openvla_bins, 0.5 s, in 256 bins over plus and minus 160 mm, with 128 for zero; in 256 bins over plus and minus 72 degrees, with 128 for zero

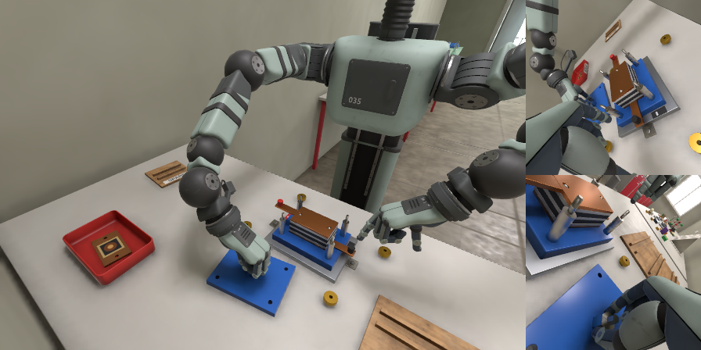R -20 188 506, -2 84 54, 90 25 -36, 8, tips 13 24 104, 13 52 105, 5 37 62, -9 34 55. L 237 126 476, -2 84 54, 97 14 -18, 61, tips 13 11 103, 13 -89 104, 5 -36 62, -8 -33 56. Base. Camera 1239, 2 -84 -54

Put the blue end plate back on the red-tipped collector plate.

128 113 118 128 129 128 0 129 135 125 129 120 124 128 128 125 128 128 126 128 128 128 128 128 128 193 128 128 128 128 128 128 128 128 128 128 128 128 128 128 128
